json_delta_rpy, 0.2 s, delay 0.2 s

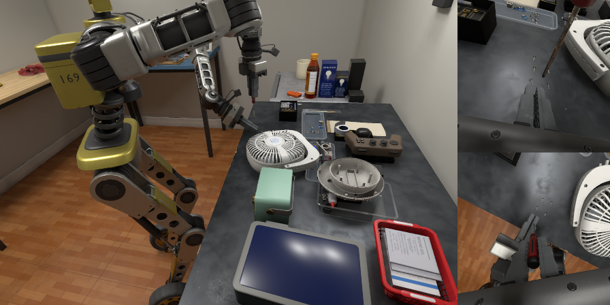R 454 40 916, 1 0 -100, 25 -97 0, 14. L 453 42 766, 72 -41 -57, -49 -87 0, 4. Base. Camera 179 -799 1271, 16 81 -57, 97 -25 -8

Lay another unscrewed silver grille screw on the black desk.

{"right": {"position": {"x": -8.4, "y": -37.0, "z": 6.5}, "rotation": {"roll": -0.4, "pitch": 0.1, "yaw": -15.8}, "grip": 0.00}, "left": {"position": {"x": 1.4, "y": -0.8, "z": -0.8}, "rotation": {"roll": 5.4, "pitch": 8.9, "yaw": 0.5}, "grip": 0.00}}
